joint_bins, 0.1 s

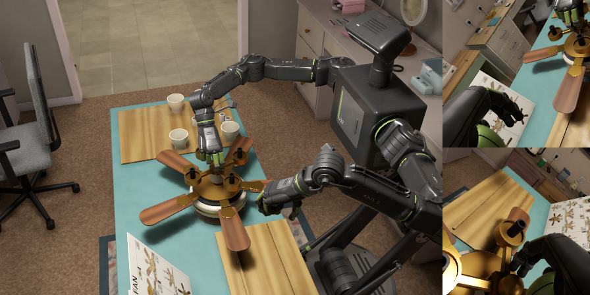R joints 88 28 -86 72 117 -69 -53, 523 -60 213, -1 0 -100, -4 100 0, 38, tips 15 20 124, 23 73 125, 6 73 125, -10 40 66, -21 39 60. L joints 119 77 -94 102 107 -76 -7, 433 345 368, 0 -1 -100, -82 57 0, 49, tips 15 -15 124, 24 -78 125, 6 -79 126, -9 -40 66, -22 -39 60. Torso joints 460. Base. Camera 709 1088 1220, -14 -77 -63, -98 21 -4

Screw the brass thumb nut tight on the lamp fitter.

127 122 130 116 131 116 113 102 128 128 128 128 128 128 128 128 128 128 128 128 128 128 128 128 128 128 128 128 128 128 129 128 128 128 128 128 128 128 128 128 128 128 128 128 128 128 128 128 128 128
